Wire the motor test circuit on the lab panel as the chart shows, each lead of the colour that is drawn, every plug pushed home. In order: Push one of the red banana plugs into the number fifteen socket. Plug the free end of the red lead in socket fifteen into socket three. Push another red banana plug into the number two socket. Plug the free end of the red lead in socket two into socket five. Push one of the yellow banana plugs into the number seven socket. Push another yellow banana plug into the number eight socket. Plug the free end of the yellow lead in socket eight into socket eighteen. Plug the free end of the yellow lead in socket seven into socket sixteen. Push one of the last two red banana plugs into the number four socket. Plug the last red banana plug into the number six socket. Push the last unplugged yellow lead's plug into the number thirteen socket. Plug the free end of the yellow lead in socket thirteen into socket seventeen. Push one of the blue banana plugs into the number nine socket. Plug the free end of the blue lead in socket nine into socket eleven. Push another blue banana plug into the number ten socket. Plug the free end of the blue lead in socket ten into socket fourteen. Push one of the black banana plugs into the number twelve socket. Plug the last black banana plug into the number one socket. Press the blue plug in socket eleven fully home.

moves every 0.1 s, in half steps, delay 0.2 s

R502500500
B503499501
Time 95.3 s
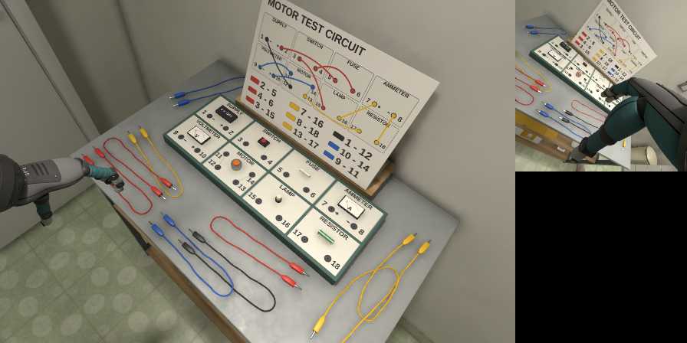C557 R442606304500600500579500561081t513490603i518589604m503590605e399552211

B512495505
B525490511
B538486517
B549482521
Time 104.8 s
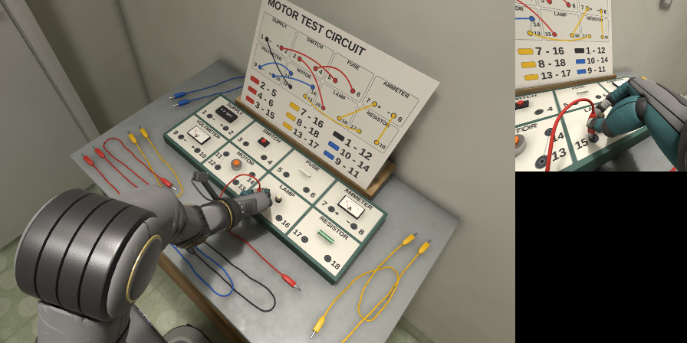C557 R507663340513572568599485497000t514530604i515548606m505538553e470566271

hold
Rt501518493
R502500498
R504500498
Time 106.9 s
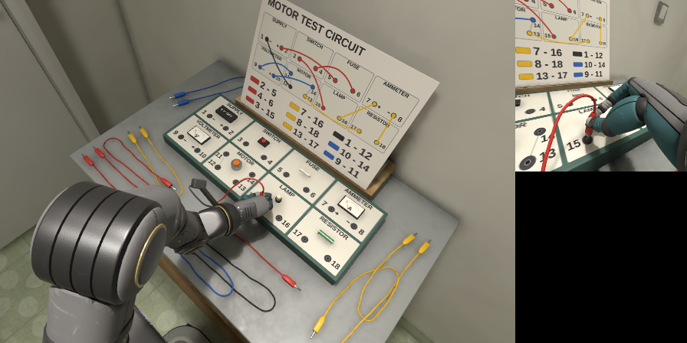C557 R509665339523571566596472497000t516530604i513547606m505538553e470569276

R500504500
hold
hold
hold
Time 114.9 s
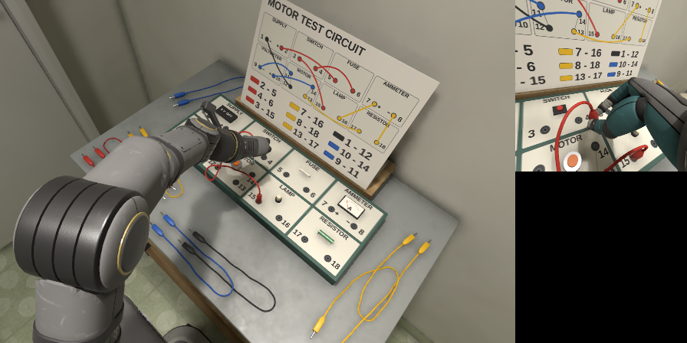C557 R504655367501586551600500498001t512529604i513548605m506537553e465569277

R478552569539524492500e458584566
R488544541524514495500e469562544
R495528520
R500512506506504498500t503514495i502487495
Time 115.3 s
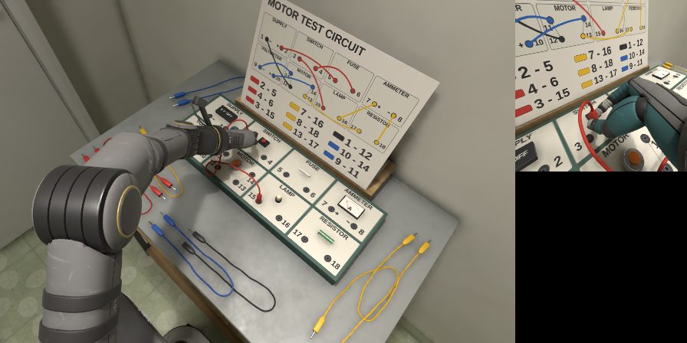C557 R500661381513570570598500481001t512529604i513548605m506537553e459581289

Rt502508497i501492497m500501499
Rt502507498i501494498
hold
hold
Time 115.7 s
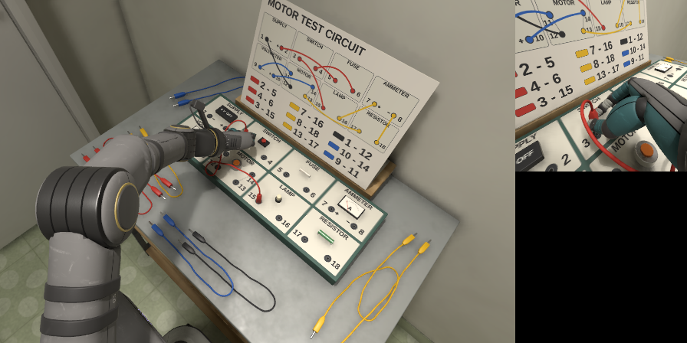C557 R499664383516567573598500479002t513529604i513548605m506538553e456586292

R502502498m500500501
R504508498502500500500
R504510500
R502512500
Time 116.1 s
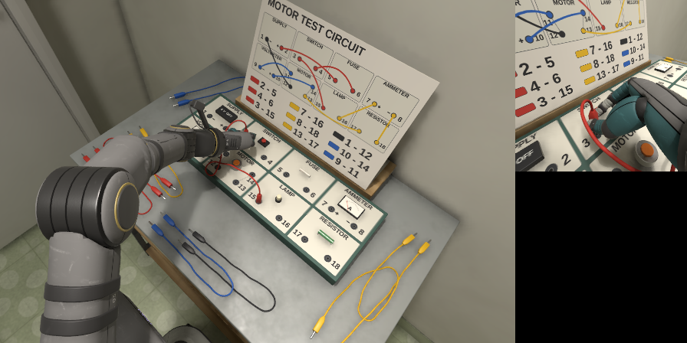C557 R499664383516567573598500479002t513528604i513549605m506538552e456586292

R502512500
R502512498
R502514498
R502514498
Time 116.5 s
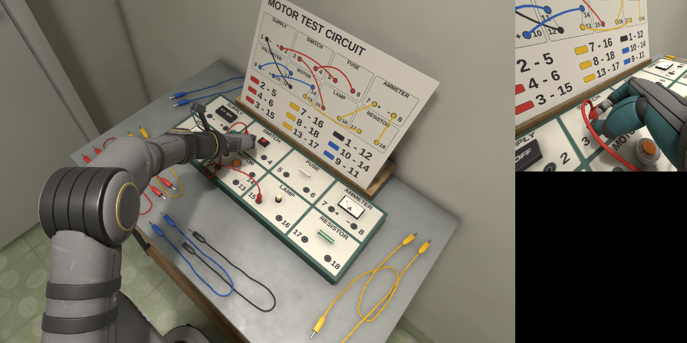C557 R499666383516566573598500479002t513528604i513549605m506538553e456587292

hold
hold
Rt501509497i502491497
Rt501511496i502489496
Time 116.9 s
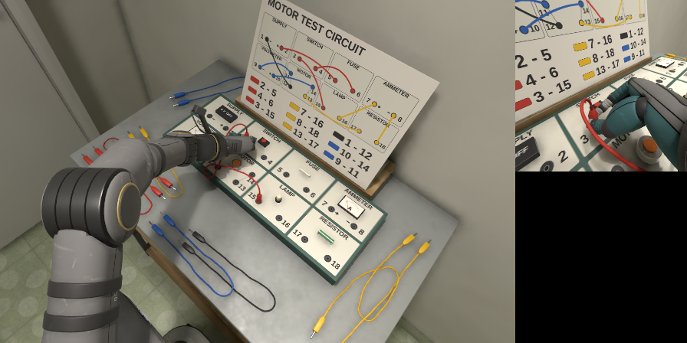C557 R500667383516566573598500479002t514529604i513549605m506538553e456588293

Rt501512496i502488495
Rt501513495i502486494
R500502500t502519493i503481492
R500504500t503529485i505472484
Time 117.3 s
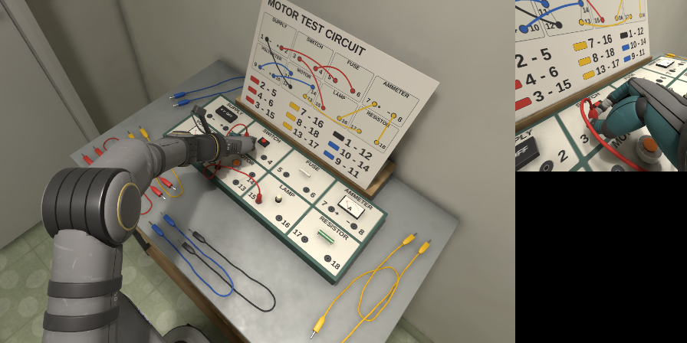C557 R500668383516566573598500479002t514529604i514548605m506538553e456588293

R500506500t504533482i507468480
R500510498
R502516498
R502520498t504532482
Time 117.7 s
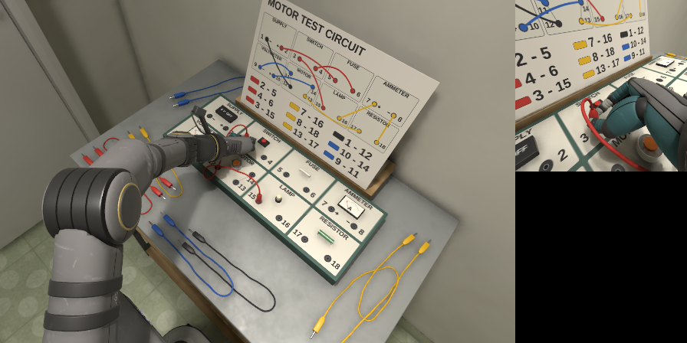C557 R500668383516566573598500479000t514530604i513548605m506538553e456589293

R502524500
R502528500
R502528500
R502522500
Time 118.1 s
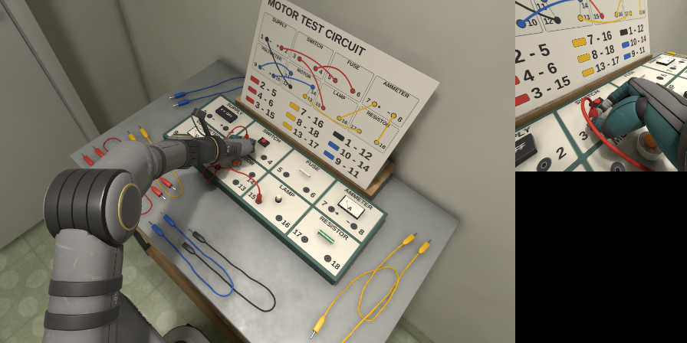C557 R499670383516566574598500479000t514530604i513548605m506538553e456590294

R502520500t502525488i505474486
R502510500t500509497i502490497
R502502500t499499500i499500500
R502498502t498499500i499501500
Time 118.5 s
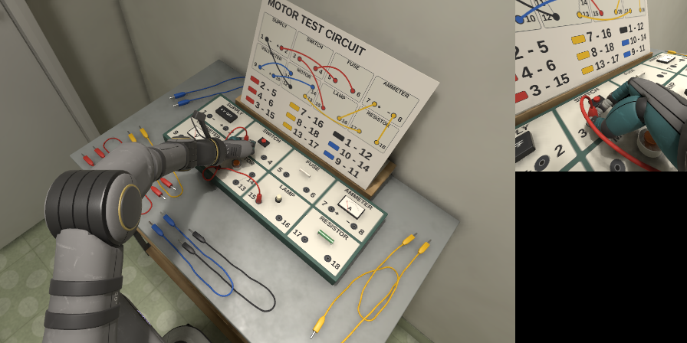C557 R499671382516565574598500479000t516530604i514548605m506538553e455591294

Rt498498500i499501499
Rt499498500i500502500
Rt499495500i500505500m500500501
Rt499494500i500507500m500500502
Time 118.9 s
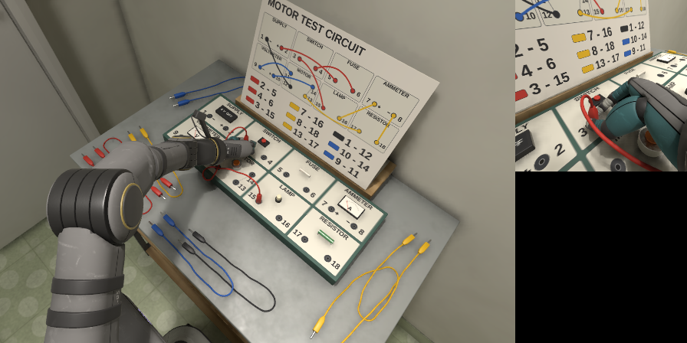C557 R499671383516566573598500479004t515528604i513551605m506538553e456591294

Ri500505500m500499503
R502498498t499498501m500499507
hold
R501488490t499500500m499499505
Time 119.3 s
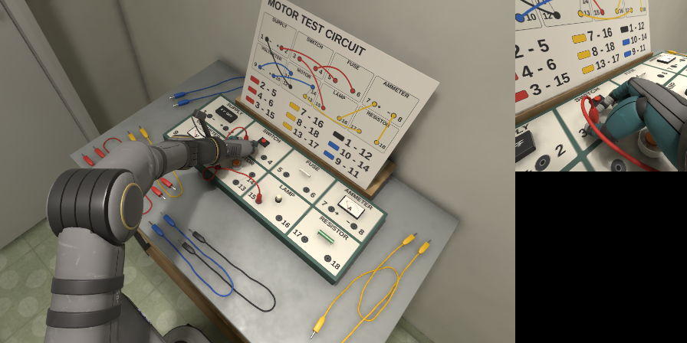C557 R499671383516566573598500479013t514522604i513557605m506538555e456590294

R497468476t499500500
R487438457500498500500
R476404438500496500500m500500501
R448392437502486500500
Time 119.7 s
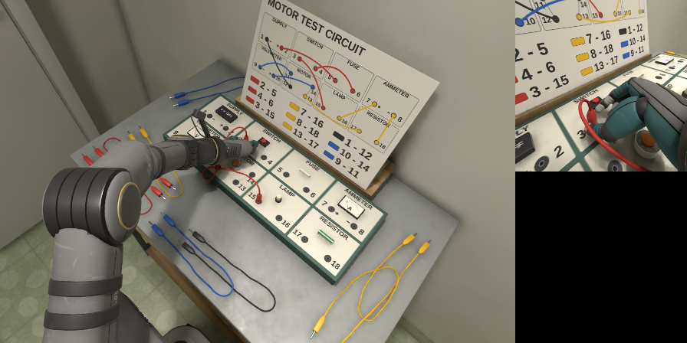C557 R499669381516566573598500479012t513522604i513557605m505536561e456589293

R413400451504474500500
R376428469504462500500
R351458481506452498500
R335480486506446500500
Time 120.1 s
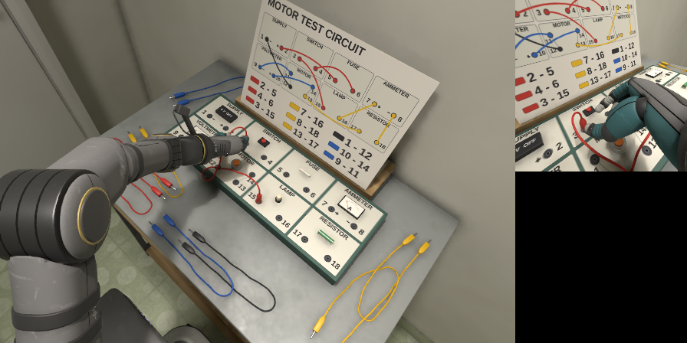C557 R491654373510565575599500487012t513522605i513557605m505536562e453574283

R328494488508444500500
R328504490508442502500
R328514490508442502500
R332530490508444502500
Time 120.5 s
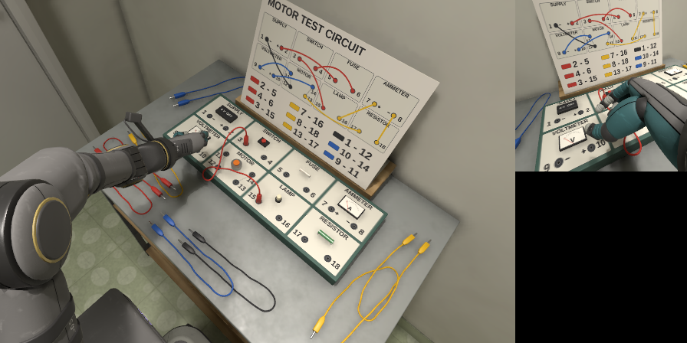C557 R465650371489562577599500514012t513522605i513557605m505536562e449567275

R338552490508446502500
R344572491508448504500
R348586491506450504500
R350590491506450506500
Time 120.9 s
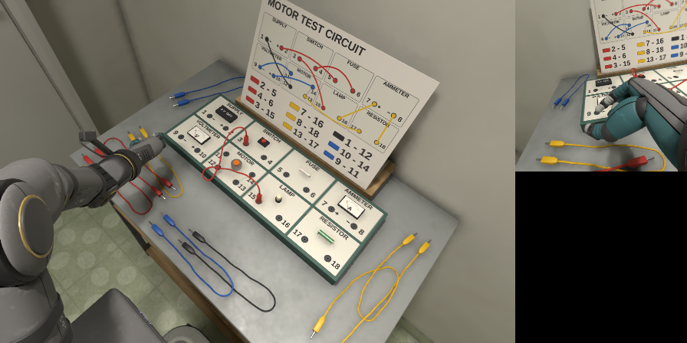C557 R439655369467559574591499541012t513522605i513557605m505536562e445567275

R352590493506452506500e463570552
R366584494506456506500e465570546
R388570495504462504500
R420550495504472504500
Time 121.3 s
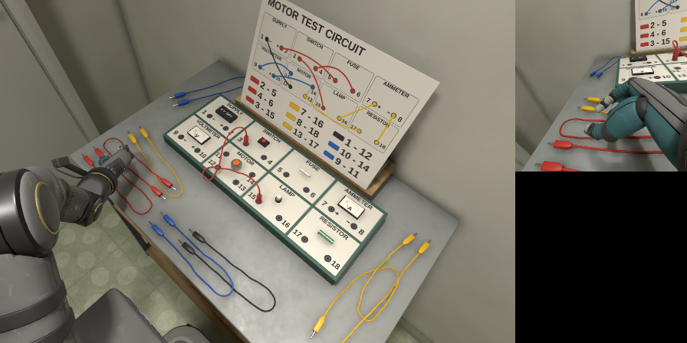C557 R416668368448556564578500563012t513522605i513557605m505536562e440576283

R454530497
hold
hold
hold
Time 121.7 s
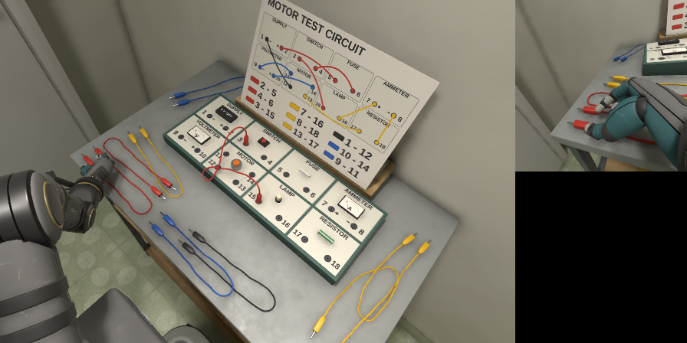C557 R403676367438554557568500574012t513522605i513557605m505536562e436584287

hold
R498504504
R494508508
R487516513
R483522517498498498500t500503500i499497500
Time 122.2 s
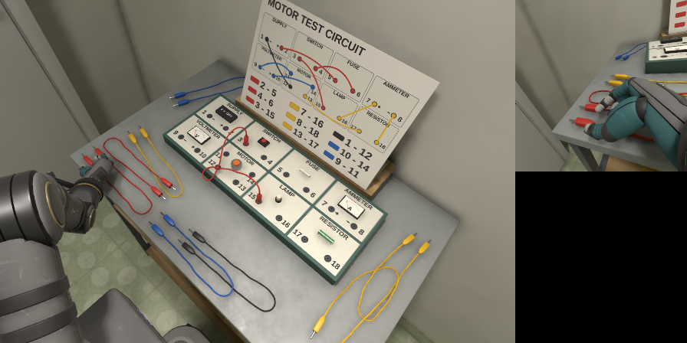C557 R402677367438554557567500574012t513522605i513557605m505536562e436585288

R483524517t500505500i500495500
R485522515t500505500i500495500
R491514510500500500500t500505500i500494500
Rt500505500i500494500
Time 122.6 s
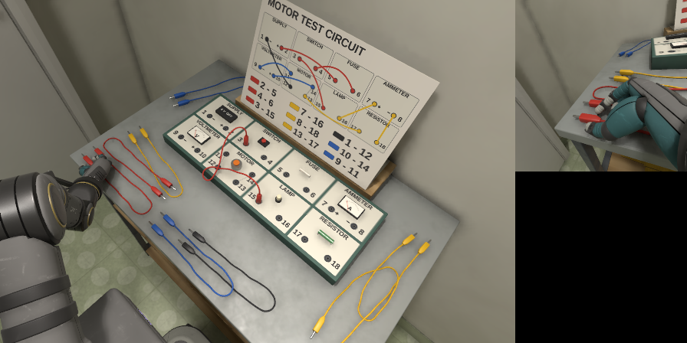C557 R399680369438555556567500574008t513525605i513554606m505536562e434589289

R500502502t500505500i501494500
Rt499501499i500497499
Rt500507497i501492497m500500499
R502498500t500514495i502486494m500500497
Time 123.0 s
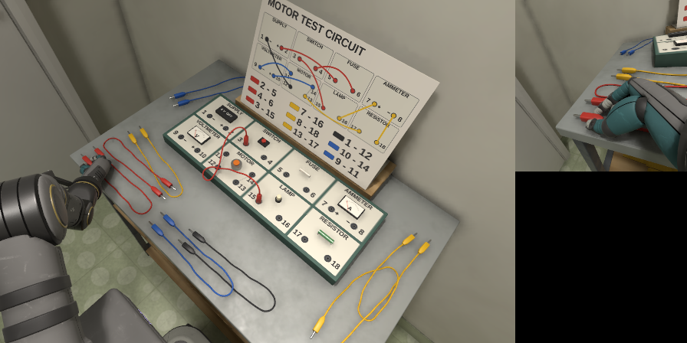C557 R399681370438555556567500574002t514528605i513550606m505536562e434591290

R506474500498498498500t501518493i503483493
R518448505494496494500m500500497
R547426517485486481500t501512496i502489496m500500497
R581422527474478468500t500507498i501493498
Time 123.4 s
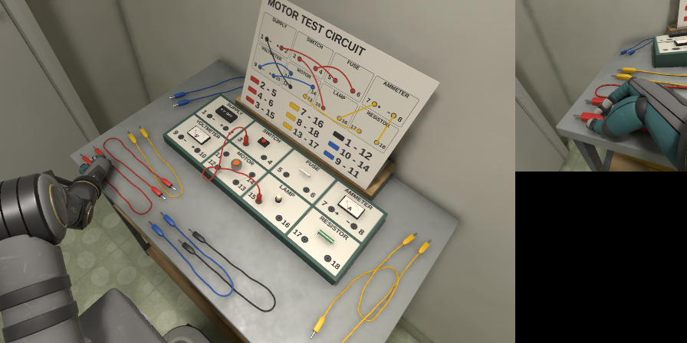C557 R399680370438555556567500575001t513529604i513548605m505537560e434591290

R608428536467470456500m500500497
R622436539463466450500t500508498i501491497
R628440542463464446500t501510497i502489496m500500497
R630444542465462442500t501512496i502488495
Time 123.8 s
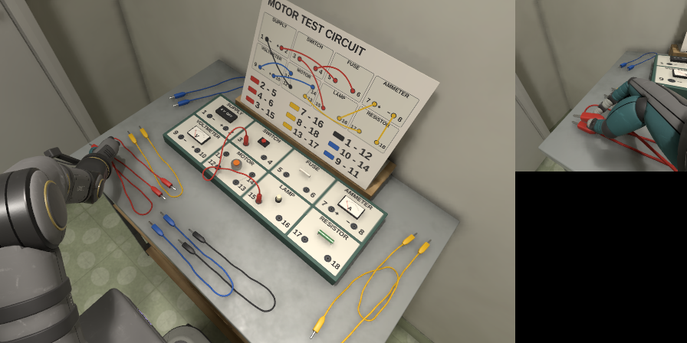C557 R410670374443571542558499581001t513529604i513549606m505537556e439580286

R630446540468462440500t501511496i502490496m500500498
R630448540470462438500t501509497i501492497m500501498
R628450540474464436500t501508498i501493498
R626450540478464435500t501509497i501491497
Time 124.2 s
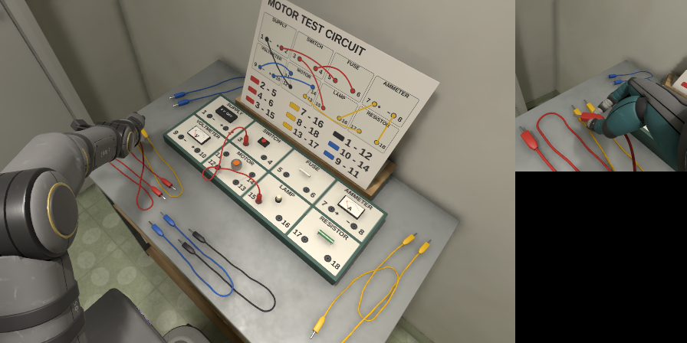C557 R429663380461590518541500591001t513529604i513549605m505537554e445575283

R626452540482464435500t501511496i502489496
R624452537484464435500t501513496i502487495
R624458537488464433500t502514495i503485494
R624464535490464433500t502516494i503484493
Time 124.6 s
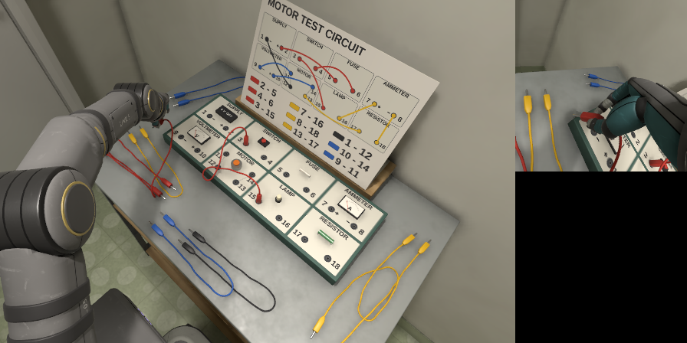C557 R449656386492600502522500597001t513529604i513549605m505538553e447578286

R624474535494462432500t502517494i503483493
R622488535498464432500
R614518533500466436500
R603550528503470444500
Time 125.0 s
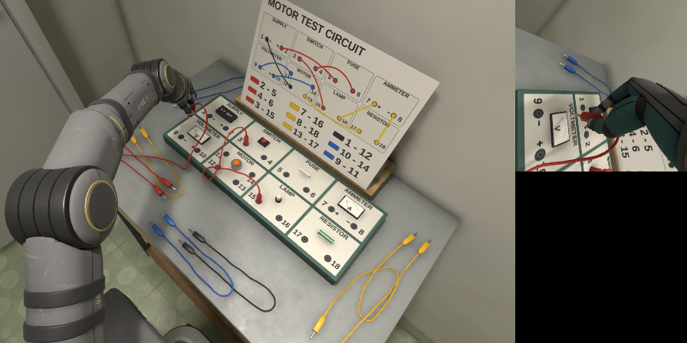C557 R468650392527596499503500600001t513529604i513548605m505538553e451583290

R571574518502478462500
R541582510
R518564503503494490500
Rt501511496i502488496
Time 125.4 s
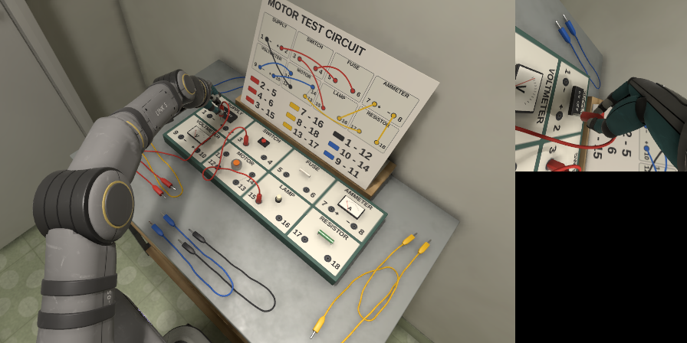C557 R483657396552586506488500599001t514530604i513549605m505538553e453590294

R502516498t501507498i501492498
hold
hold
hold
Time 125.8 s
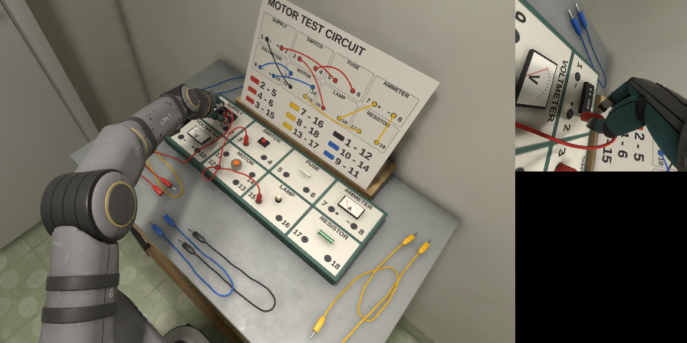C557 R485663397554584508486500599002t514529604i513549606m505538553e452594296

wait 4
R500498500
hold
hold
R500498498
hold
hold
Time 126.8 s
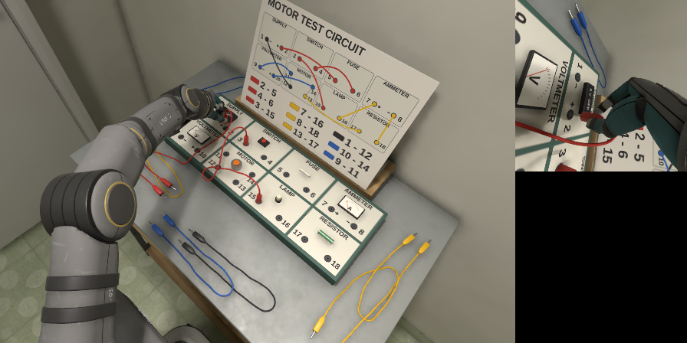C557 R485663397554584508486500599002t514529604i513549606m505538553e452594296

R502500498502500496500
R502502498502500492500
R500506496
R502508496
R500512498502500498500
R502512498
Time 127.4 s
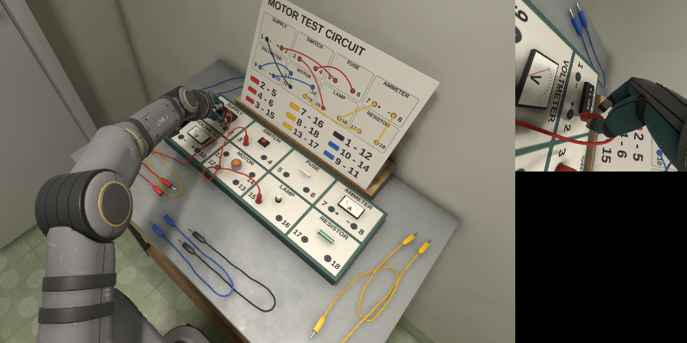C557 R485664397556582508486499599002t514529604i513549606m505538553e450594296

R500514498502500498500
R500514498
hold
hold
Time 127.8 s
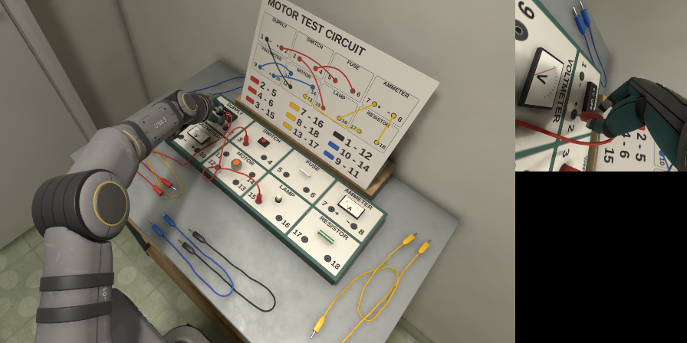C557 R485666396557582509486498599002t514529604i513549606m505538553e449595296

Rt500509497i502490496
Rt500511496i502488495
Rt501512496i503486495
Rt501514495i502485494
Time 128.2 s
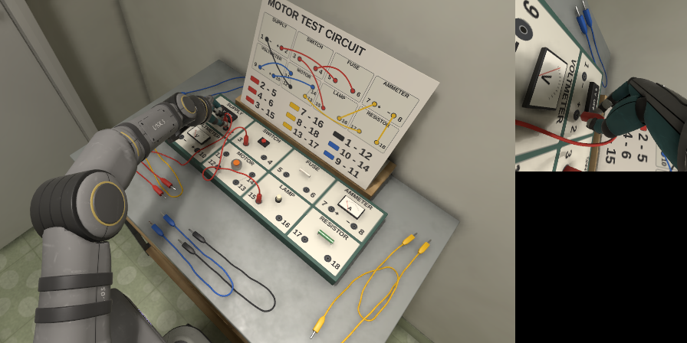C557 R484667396557581510486498599002t514529604i513549606m505538553e448596296

Rt502519492i503480491
R502504498t504530485i506471483m500500501
R502506498t505533481i508467479
R502512498i506466478
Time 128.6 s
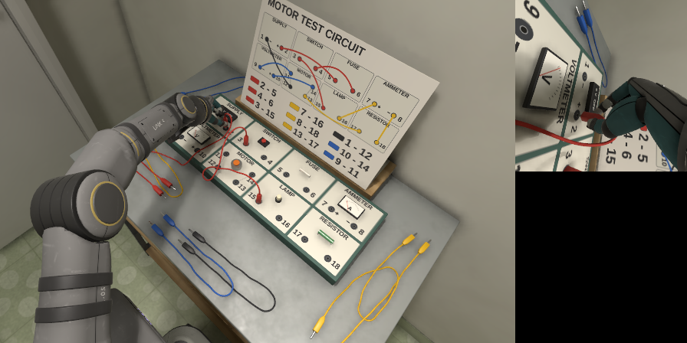C557 R484667396557581509486498599001t513529604i513548605m505538553e448596296

R502518498m500500499
R502522498
R502524498
R502526498
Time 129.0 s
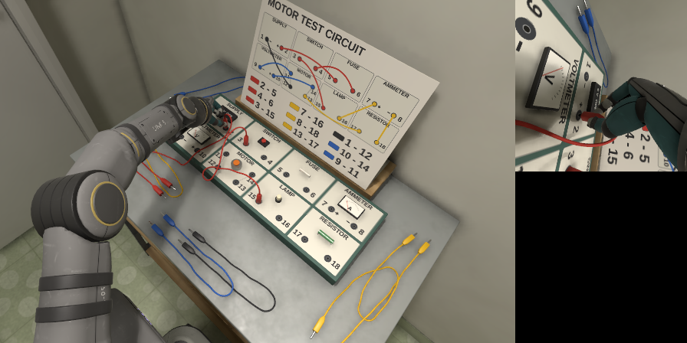C557 R484668396557581510486498599000t514531604i513548605m505538553e448597296

R502528498
hold
Rt504525488i505473486
R504510498t502509497i502490496
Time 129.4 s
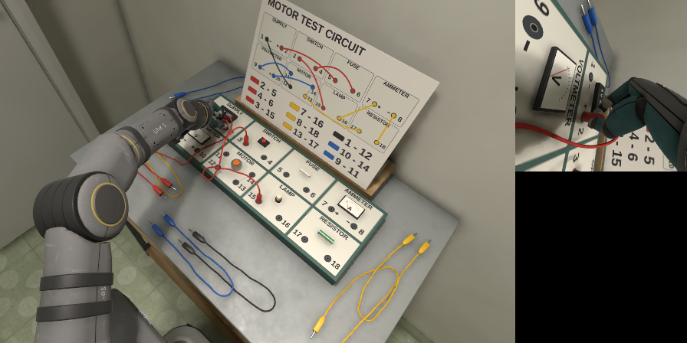C557 R484670397557581510486497599000t512531603i513548605m505538552e448598297

R504500498t501499500i500501500
R504498498t502498500
Rt502498500i500501500
Rt501498500i500501500
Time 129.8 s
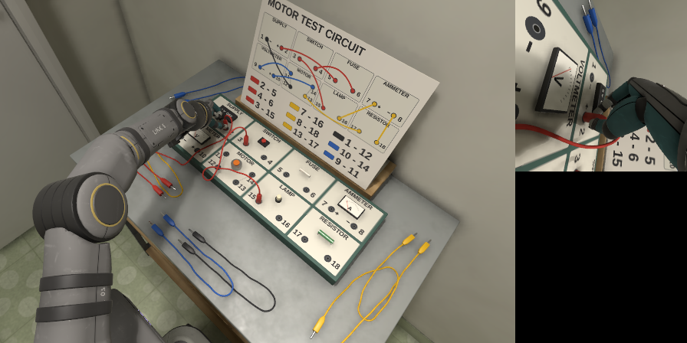C557 R484670396557581510486498599001t511530603i513550606m505538552e447599297

Rt501495500i500505499m500500502
Rt500494500i499507499
Rt500495501i499506500m500500504
R500494498i500503501m500499507
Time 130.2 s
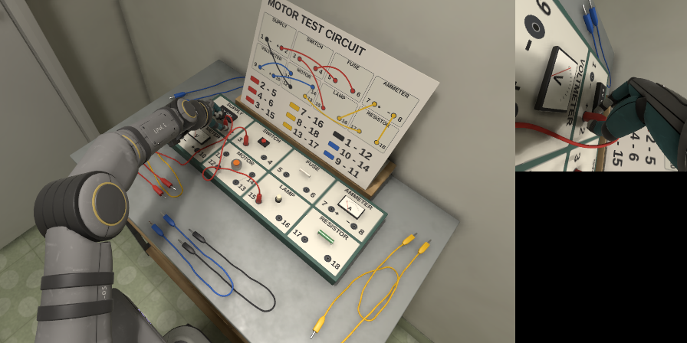C557 R484670396557581509486498599006t513527604i513552605m505538553e448598297

R488474497
R474448494i500499500m500500503
R452410491500500506500m500500502
R433386486499500514500m500500502
